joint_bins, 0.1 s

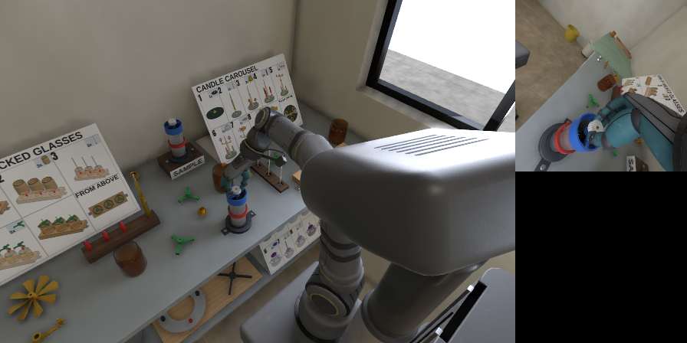R joints -14 4 -32 105 39 77 -108, 416 -2 162, 5 -2 -100, 21 98 -1, 17, tips 14 25 104, 18 54 106, 4 54 105. Torso joints 455. Base. Camera -68 330 816, 54 -46 -71, -64 -77 0

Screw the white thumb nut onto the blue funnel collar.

128 128 128 128 128 128 128 61 128 124 129 128 131 129 128 130 129 128 128 128 128
